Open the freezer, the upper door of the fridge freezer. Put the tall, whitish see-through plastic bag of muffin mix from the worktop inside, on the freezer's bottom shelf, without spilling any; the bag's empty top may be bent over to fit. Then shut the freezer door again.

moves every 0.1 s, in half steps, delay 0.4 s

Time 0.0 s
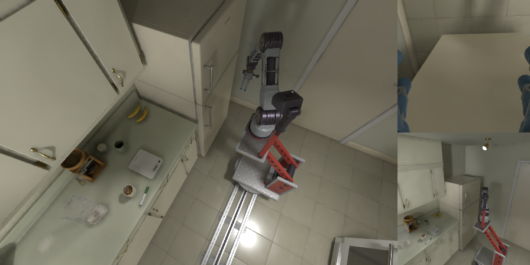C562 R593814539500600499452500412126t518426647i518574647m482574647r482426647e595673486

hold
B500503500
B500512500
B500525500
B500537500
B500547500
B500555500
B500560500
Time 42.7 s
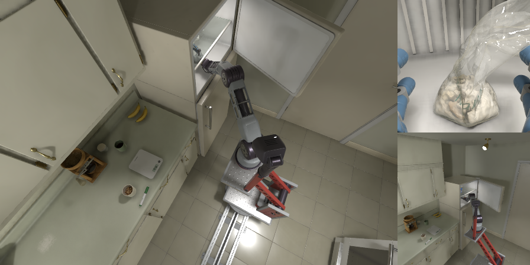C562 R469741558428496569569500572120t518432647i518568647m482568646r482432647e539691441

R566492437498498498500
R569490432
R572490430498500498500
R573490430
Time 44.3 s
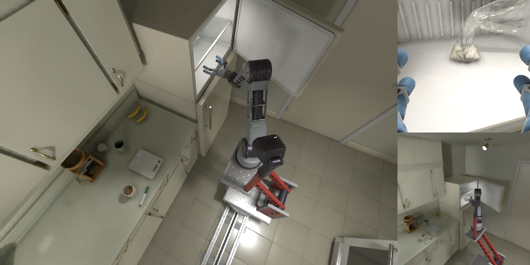C562 R512736517428500569569500572120t518432647i518568647m482568646r482432647e563660417

R579484433t500509500i500490500m500489500r500510500
R583484432498498498500t500507500i500489500m500489500r500511500
R586484430t500505500i500489500m500489500r500511500
R586484430t500505500i500489500m500489500r500511500
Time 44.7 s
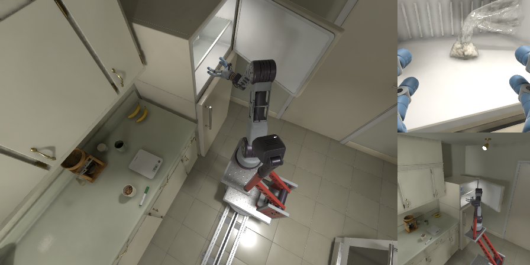C562 R523734508428501569569500572105t518439647i518560647m482560646r482439647e568655410

R585486432498500498500t500506500i500489500m500489500r500511500
R589486435t500508500i500488500m500488500r500512500
R594488442498502500500t500509500i500488500m500488500r500512500
R599490449498502500500t500509500i500488500m500489500r500512500
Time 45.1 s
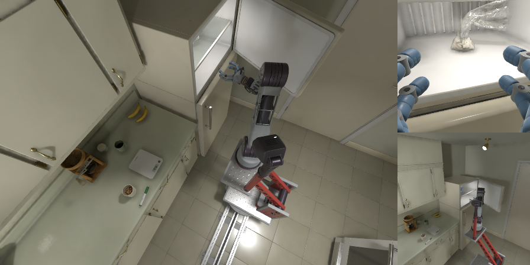C562 R539731495427502569569500573086t518447647i518549647m482548646r482451647e575651401

R599492450498502498500t500508500i500495500m500495500r500505500
R600492453498502498500t500509500i500496500m500496500r500505500
R602492453498502498500t500510500i500498500
R602492453498502498500t500503499i500493499m500494499r500507499
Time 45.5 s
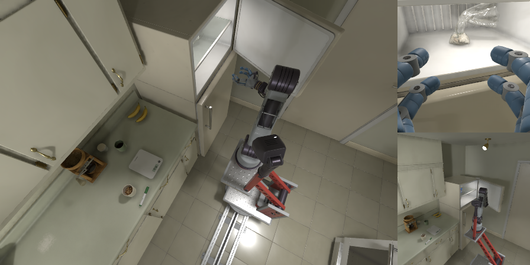C562 R561728480428504570570500572060t518458647i518534647m482533646r482466647e584647388

R602492453498502498500t500511497i500481495m500482495r500519495
R602492455498504500500t500502500i500501500m500500501r500499500
R602494455498504500500t500502501i500505501m500505501r500495501
R602494455498504498500r500490502
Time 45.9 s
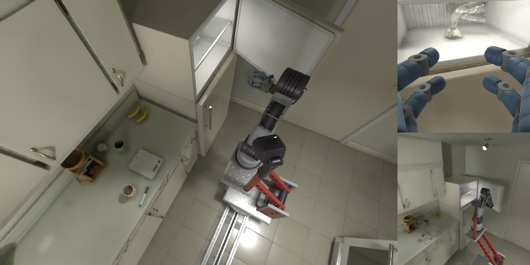C562 R583726470430506571571500570045t518468647i518529647m482529646r482471647e591646382

R604496453498506498500
R602496453496508497500
R602496453496510497500i500501500
R602496453496510497500
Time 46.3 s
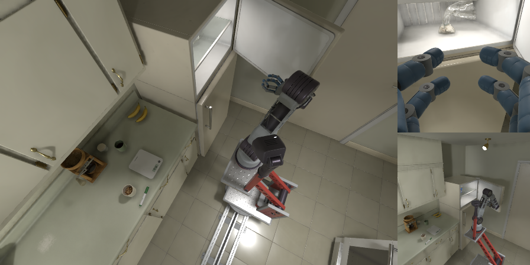C562 R602725461432507573573500569039t518471646i518527646m482526646r482474646e597647379

R602498453496508497500
R602498453498508498500
R602498455498510498500
R601496459496510497500
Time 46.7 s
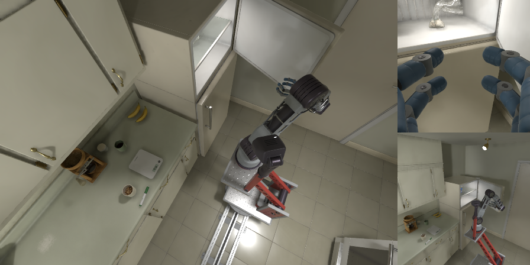C562 R625724451437510577577500564041t518471647i518529646m482529646r482471646e605648375

R604496471496508497500
R609496489496508497500
R607494513498508498500
R604494532498506498500
